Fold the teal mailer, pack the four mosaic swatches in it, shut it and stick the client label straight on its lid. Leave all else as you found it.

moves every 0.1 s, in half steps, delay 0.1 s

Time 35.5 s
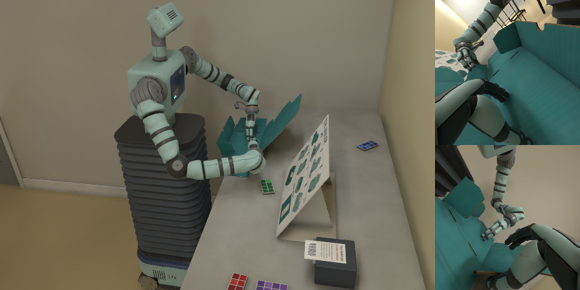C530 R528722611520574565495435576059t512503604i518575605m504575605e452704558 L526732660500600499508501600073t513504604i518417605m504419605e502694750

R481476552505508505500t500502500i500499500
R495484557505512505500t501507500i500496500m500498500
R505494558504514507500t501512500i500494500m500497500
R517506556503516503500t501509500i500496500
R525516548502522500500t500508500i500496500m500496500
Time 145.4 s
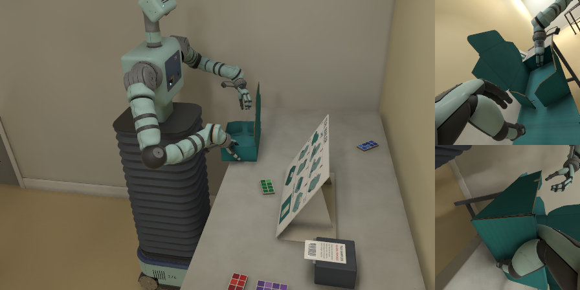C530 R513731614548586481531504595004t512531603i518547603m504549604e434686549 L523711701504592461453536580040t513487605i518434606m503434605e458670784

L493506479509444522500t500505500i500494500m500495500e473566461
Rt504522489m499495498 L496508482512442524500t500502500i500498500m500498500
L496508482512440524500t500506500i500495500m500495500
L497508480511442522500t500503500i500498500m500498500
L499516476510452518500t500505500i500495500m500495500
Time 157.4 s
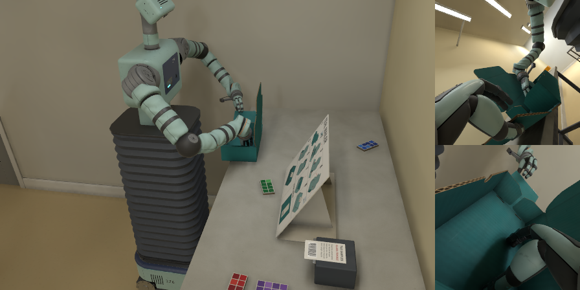C530 R521732631503600501532498595077t512493604i518583605m503583605e465678555 L516717701513566426488575565035t512485604i518438605m504438605e467657780

L498496499
R498498499t500502500m501501500 L498496499
Rt500503501
Lt501498501
hold
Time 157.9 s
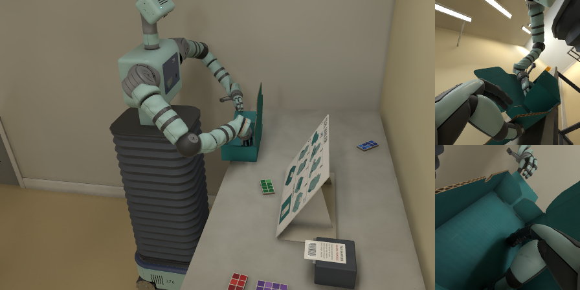C530 R521732631503600501532498595076t512494604i518583605m504583605e465678555 L516717701513566426488575565035t512486604i518438605m504437605e467657780

R498498499 L499488494500502498500t501497500
L499476486496504499500
L502462473492506500500
L509450459489508498500t500497500
L513448450489510496500
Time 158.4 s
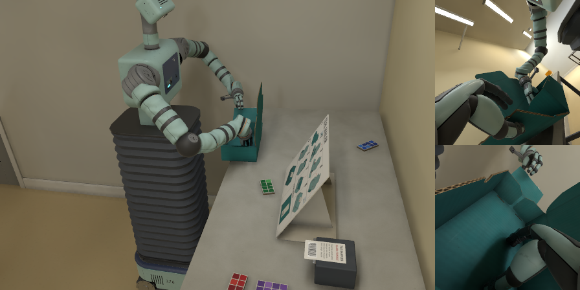C530 R521731631503600501532498595075t512495604i518583605m504584605e465678555 L517711697511563423490578562035t513485605i518438605m504437605e468656780

L514452445487510497500
L511458440487508499500
L508464437485508499500t499497499
L505472433485508499500
Rm500499500 L500480430485508499500
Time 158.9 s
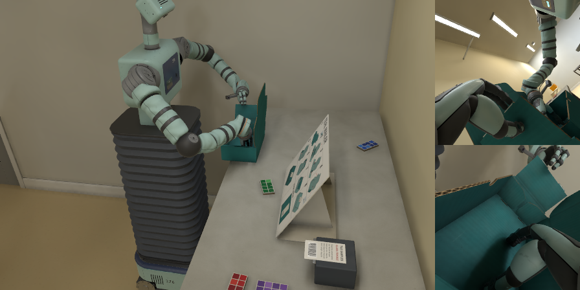C530 R521732631503600501532498595075t512495604i518583605m504584605e465678555 L520700681505553415497585552033t513483605i518438605m504437605e475660776

L498494429485506499500
L498508431485502499500t500498500i500501500m500501500
L497514453487500499500m499500500
L498516484492500500500t501494499i500504499m500502499
L499516506t501489498i500507499m500504499
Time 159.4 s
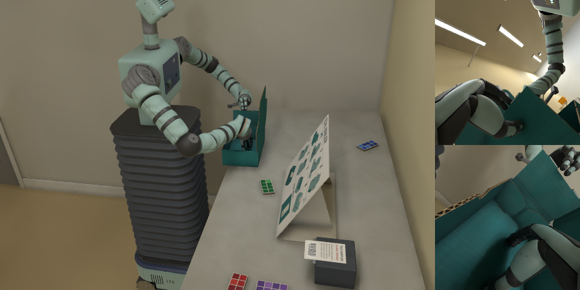C530 R521732631503600501532498595075t512495604i518583605m504583605e465678555 L521700665502541409499591541030t512480604i517438605m503437605e480673765

L500514516t501485496i500510498m500506499
L500512516502500500500
L501512514506500499500t501495499i500504499m500502500
L499506506518500498500t500502501i500501500m500501500
L497500497531500499500i500501501
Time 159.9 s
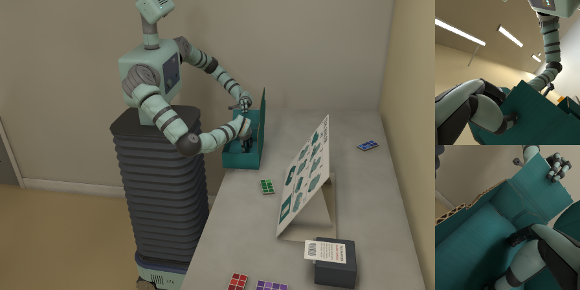C530 R521732631503600501532499595075t512495604i518583605m504583605e465678555 L521705669502544410499590544010t513468601i518447604m503443604e480673765

L498498490539500499500t500502501
L497496488545500500500t500502501i500499501m500500501
Rt501501500 L495494487549502499500t500500501i500501500m500501501
L495494487549502499500i500500499m500501500
L497498486549500499500t501500500i500500499m500501500
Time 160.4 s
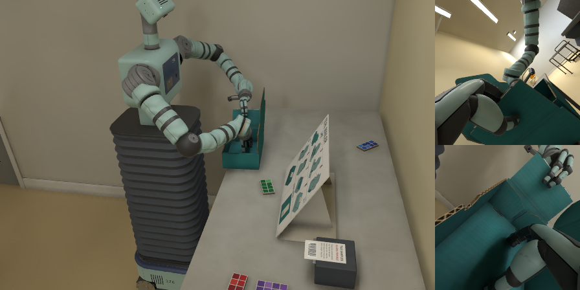C530 R521732631503600501532499595075t513496604i518583605m504583605e465678555 L521706667502576435500565576013t513471603i518447605m503444605e488658769

L497500486549500499500t500503500i500498500
L498496492534500498500t500506501i500496502m500499501
Lt500506501
Lt500505501i500498501
hold
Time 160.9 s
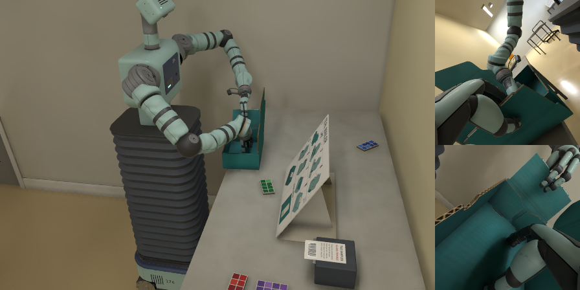C530 R521732631503600501532498595074t513496604i518583605m504583605e465678555 L521707666503591459500541591021t513477604i518443606m503443605e501638763

Rt500499500
L498498499
hold
L495498497
Lt500499500
L496498499
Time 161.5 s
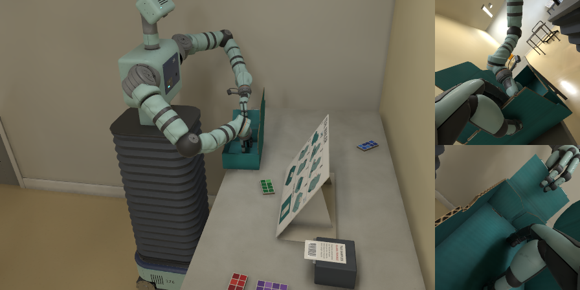C530 R521732631503600501532498595075t513495604i518583605m504583605e465678555 L521707666502591459501541591023t513480605i518443606m503443606e501638763

Rt499501501 Lt500498500
hold
R498494492 L498496499496500501500t500499500i500499500m500499500
R499484478t500501500 L499494502486498501500
R500478463500500502500 L497490507475496500500t500502500i500497500m500497500
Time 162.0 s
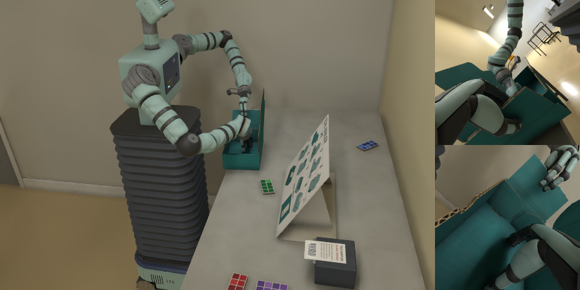C530 R521731630503600501532498595075t512496605i518583605m504583605e465678555 L520706666502590457500543590023t513479605i518443606m503443606e500639764

R500484455 L498488509465496500500
R499492453499502502500 L498488509459496499500t500502500
R502496454 L498488511457494500500t500503500i500497500m500497500
R503500458499500502500 L500488510461494501500i500498500
R501506467 L499492506471496499500t500502500i500498500
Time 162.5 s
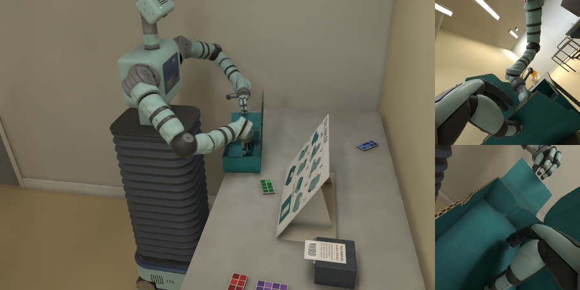C530 R522728618501600500533500594074t512496605i518583605m504583605e462674548 L520703668504570429497571570030t512482605i518439606m503439606e486657771

R499514480 L498494500481498498500m500499500
R500520490
R498518499
R496512501 L498498500
hold
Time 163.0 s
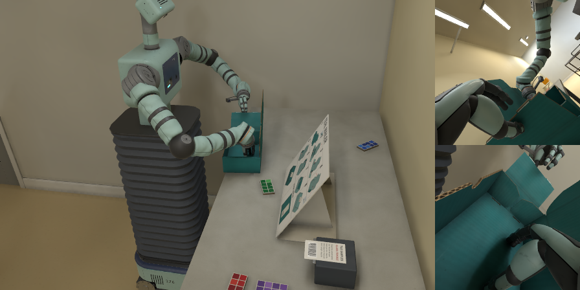C530 R522732614501600501533499595074t512496605i517583605m504582604e461675547 L520702668505562422496579562033t512484605i518438606m503438606e481664770

R498510499499500502500t501500500m500501501
hold
Rm500502502
hold
hold
L500496498
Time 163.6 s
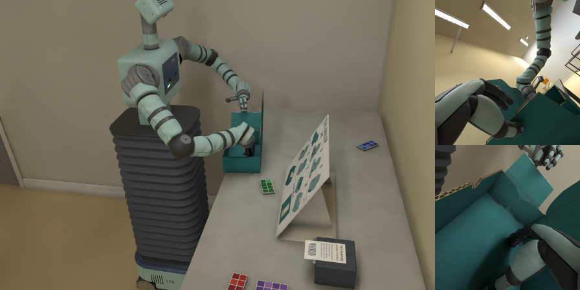C530 R522732614501600501533499595075t512495605i517583605m504582605e461675547 L521702669505562422496579562033t512484605i518438606m503438606e481664770

Rm499503502 L502496500
Rt501501500
hold
hold
Rm499504501 L501488471490502500500
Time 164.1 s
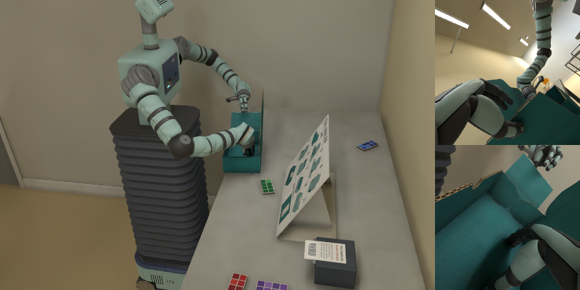C530 R522732614501600502533498595074t512495604i517583605m503582605e460675547 L521702669505562422496579562033t512484605i518438606m503438606e481664770

L503478444477506499500
L506480435475506500500
Rt502501500m500504501 L506488435477504499500t500499499
L502502438481502498500
L500514449485500499500t500499500i500504500m500504500
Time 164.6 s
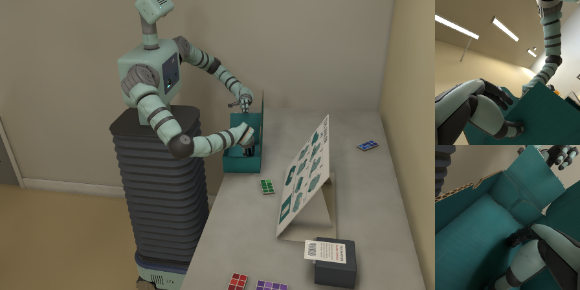C530 R522732614501600502533498595074t513496604i517583605m503582605e460675547 L522698655502547412499588547033t513484605i518438606m503438606e485675761

Rm499504501 L501516477490500500500t500495499i500504499m500502499
L501516506t501491499i500507499m500503499
Rm499504501 L502514518t501490499i500507499m500503499
Rt501500500 L502516518t501491499
R498510500 L504518516506500501500t501493498i500511497m500507498
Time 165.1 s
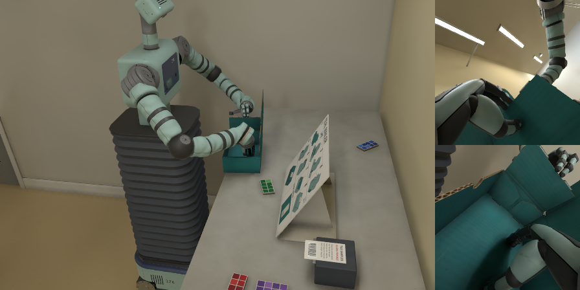C530 R522732614501600502532498595074t513496604i517583605m503583605e461675547 L522702650501540408500592540027t513477604i518438606m503437606e484682754

Rm500505501 L503516512513500501500t500498499i499510498m500506499
L501510504525498500500
L501504496537500500500t500498500i499509498
L502500489545502500500t501498500
Rt501500501 L500498490547500499500t501497499i500510498m500501499
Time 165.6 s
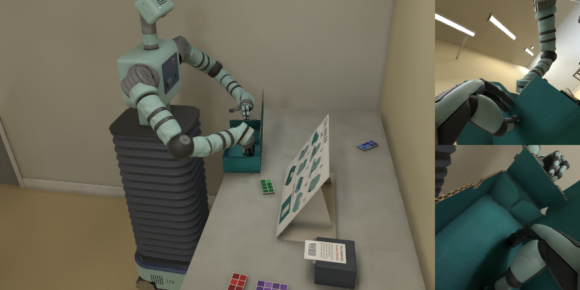C530 R522732614501600502533498594074t513496604i517583605m503583605e460675547 L522705652501555416500584555018t513472602i518439606m503443605e488675758

L500498490547500499500t501496499m500501499
Rm500505500 L498498490547500499500t501496499i500507498m500501499
L497500488547500497500t499509503i500497501m500500501
Rt500499499 L498500492539502499500t499510503
L500498498520502499500i500495502
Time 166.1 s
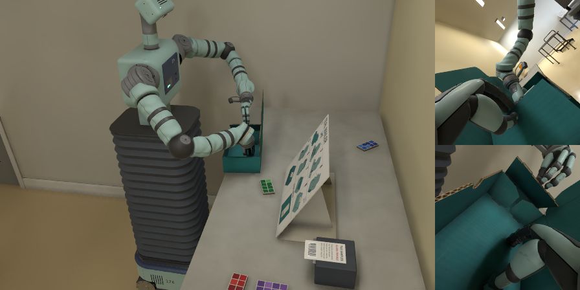C530 R522732614501600502533498595074t514496605i517583605m504583605e460675547 L522706650502585448500552585011t514470602i518447604m503444604e506650755

Rt499499499 Li500497501
hold
R500498502500500500500m499504501 L500498502500500500500
Li500501500
Rm500501500 Li500502499
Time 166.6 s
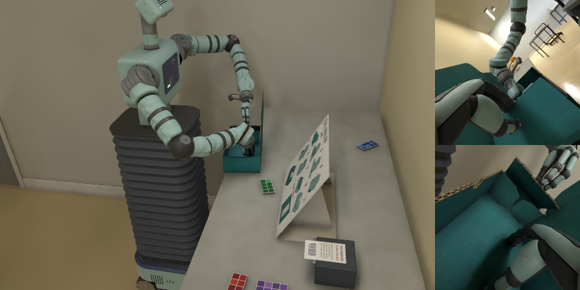C530 R522732614501600502533498595076t513495604i517583605m503586605e460675547 L522706650502590456501544590023t513478604i518440606m503444605e510642752

Rm500498500 Li500503499
Rm500497500 Li500503499
Rm500496500
R496500501m500496500 Li500503500
R496506501496500501500t499501501m500496500 L498498499504500499500
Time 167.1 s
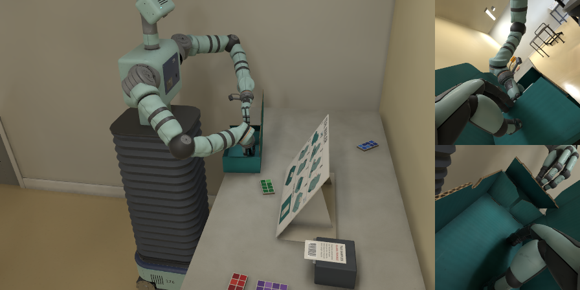C530 R523732614501600501533498595077t513495604i517583605m503586605e461675547 L522706650502590455501545590022t513478604i518442605m503444605e510642752

R496510501m501496500 L498498499508500500500
R496510499497500503500
Rm501496501 Li500502499
hold
Rm501495502
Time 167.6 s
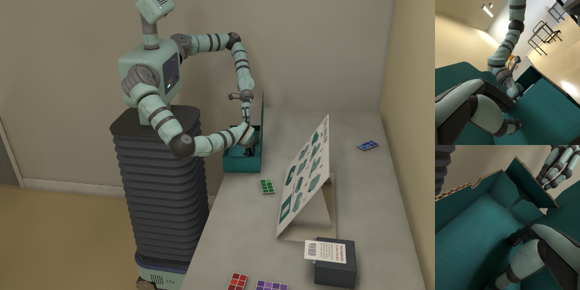C530 R522732615501600500533499594076t512495605i517583605m503585604e461675547 L522706650502591459501541591022t513478604i518444605m503444605e511639750

Rt500502499
Rm501494502 L498500500t500504500i500496500m500496500
L499504506501500496500t500506500i500492500m500493500
R496512499m502494502 L499506513500500492500t500503500i500495500m500496500
Rt501501500 L499506515498500492500t500507500i500491500m500493500
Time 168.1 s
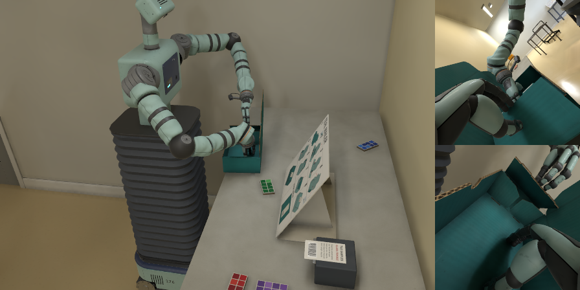C530 R523732615501600501533499594075t512496604i517583605m503585604e461675547 L522707650503591459501541591028t512481605i518440605m503440605e511639751

Rm502493502 L499508515498500492500t500503500i500495500m500497500
R495514497 L501510514496502493500t500508500i501491500m500493500
L501508512492504494500t500503500i501497500m500498500
Rt500501501 L501508512490504494500t500507500i500493500m500493500
L503510512490504494500t500503500i500498500m500497500
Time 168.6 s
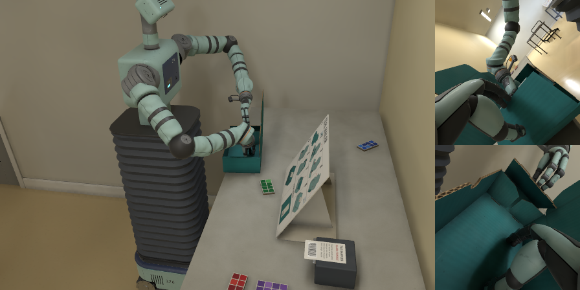C530 R523732615501600501533499594075t513496604i517583605m503584605e461675547 L523709654509589455506545589046t512489605i518428605m503432605e506645756

Rt500500501m501493503 L502510510490504494500t500508500i500494500m500492500
L504512507484504493500t500504500i500499500m500497500
L504514501472506492500t500508500i500494500m500492500
Rm502493502 L503516495463506490500t500504500i500498500m501496500
L502514491463502492500t500508500i500494500m501492500
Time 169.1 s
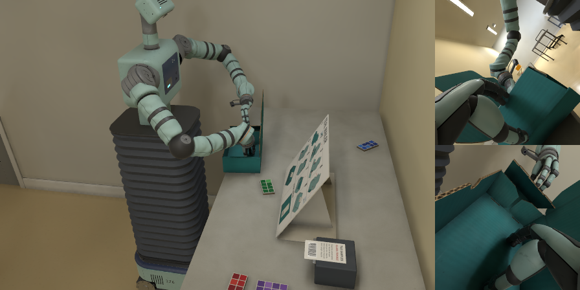C530 R523732615501600502533498594075t513496605i517583605m503584606e461675547 L523712656511580441513557581062t512496605i518419605m503425605e497659760

Rt501500500 L500510490470498497500t500505500i499498500
L493502489482488502500i499499500m500495500
L487496489496480507500t501497500i500506501m500503500
Rm501493501 L487494487504482507500t501497500i500505501m500502500
Rt500500499 L489494480512488507500t501492501i500508502m500504500
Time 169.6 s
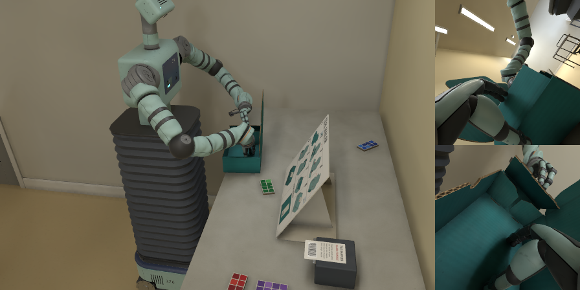C530 R523732615501600502533498594075t513496605i517583605m504584606e461675547 L523714654517566427509573568074t512503605i517415605m504417605e486675759

L491498471527498508500t500486501i500512502m500506500
L496500466540504505500t500481500i500514501m500507500
L497504470545504500500t500487500i500510500
L497508476545502498500t500496499i500503499
Rt500501501 L497516480542500494500t500499499i500504499m500506500
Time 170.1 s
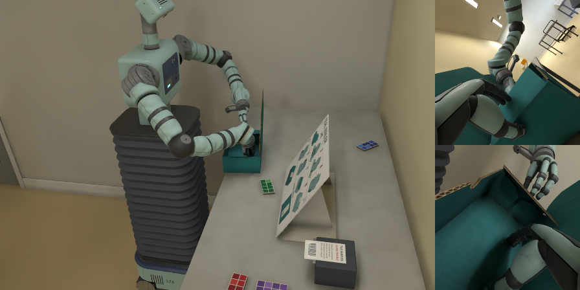C530 R523732615501600501533498594075t513495604i517583605m504583605e461675547 L521715647516584447504553585046t513486606i517429606m504426605e502661754

L496524484537498493500t501498499i500504499m500507500
Rm501493502 L497530488531498493500t501500500i500502500m500504500
L498532490529498491500t501502500i501500500
L497532495525498492500t501503500
L498528499519498494500
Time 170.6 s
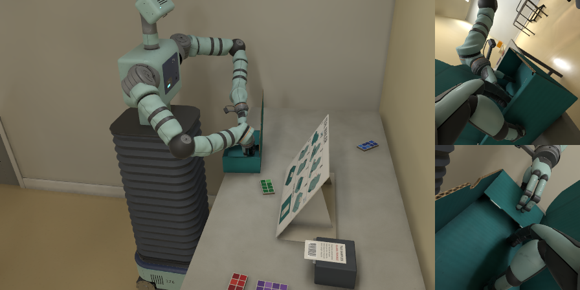C530 R523732615501600501533498594075t513496605i517583605m503583605e461675547 L521722645523595477504523597044t512489605i517431605m504432605e517644737

L498516500511498495500
Rm502492502 Lt500500499
Lt500499500
hold
R493508497m501491502 L500504500504502501500t500496500i500501500
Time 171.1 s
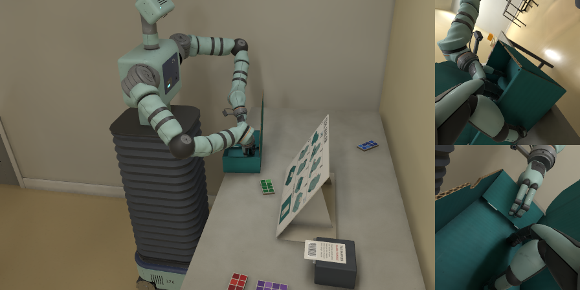C530 R523732615501600501533498594075t513496605i517583605m504584605e461675547 L521726645527595486503514599046t513490604i518431605m504431605e519642732

R493488497 L501514504514508499500t500495500i500503500m500502500
R495470497t500501500m501497501 L504518509522512497500t500493500i500505500m500503500
R495460495498498500500t500507501i500495501m500502499 L504512509518508498500t500494499i500506499m500503499
R492460494t500514501i500490501m499501498 L499504506510504498500t500494499i500506499m500504499
R492462494t500501500i500498500 L499502504t500495499i500506500m500504500
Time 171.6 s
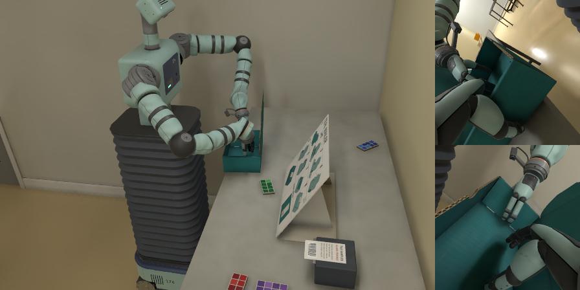C530 R522726613500600500532500595067t513500605i517580606m504580606e461672545 L522730647527596496510501599036t513483604i518434605m504434605e522637725

R492464494500498502500t500500499i500501500m499500500 L499500504t500495499i500506500
R492464494t500494499i500504499m500499500 L499500504t500494499i500506500m500503500
R492464492500498500500t500501499i500498499m500496500 L499498504t500493499i500507499m500504499
R492466492t500503500 L499498504t500492499i499507499m500504499
R492466492500498500500i500496500m500495500 L499498504t501491498i499508498m500504499
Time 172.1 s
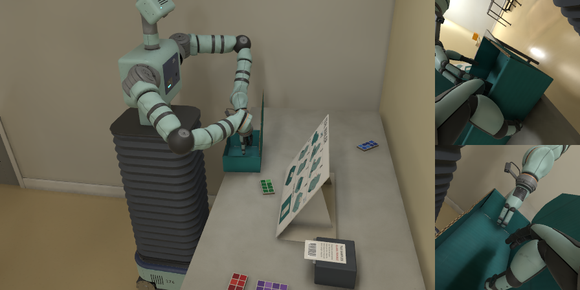C530 R520716611500600500531500595062t513502605i517577605m503576605e461666540 L522730648528596497511500599027t513479604i518439605m504439605e522636724

R492466492t500501500i500498500m500499500 Lt501490498i499509499m500504500
R491468488500496498500t500507500i500494501m500498500 L497498505t501489497i500510498m500505499
R488472474498492492500t500501500i500497500m500497500 Lt501487497i500510498m500505499
R486478456496488484500t500503500i500496500m500495500 L499498502t501486497i500511498m500505499
R479488429493482471500t500503500i500496500m500495500 Lt502485496i500511497m500505499
